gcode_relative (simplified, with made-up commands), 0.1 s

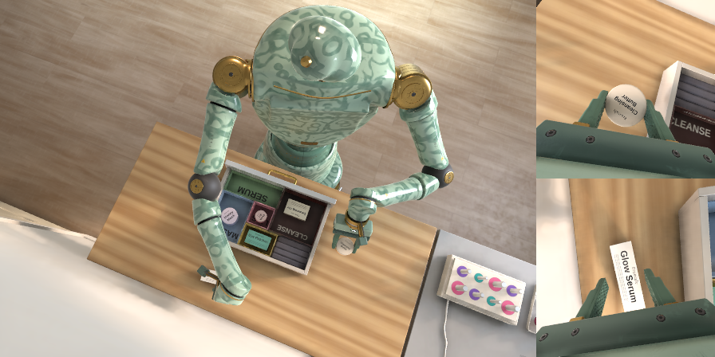R 628 -274 853, -7 -33 -94, -98 19 0, 58. L 502 124 876, 56 -10 -82, -17 -98 0, 55. Base. Camera 601 -109 2094, -25 -2 -97, -6 100 -1

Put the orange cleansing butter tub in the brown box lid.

T2 G91 G1 X-7.3 Y-22.6 Z3.1 A-0.5 B-0.1 C-1.5 S50.5
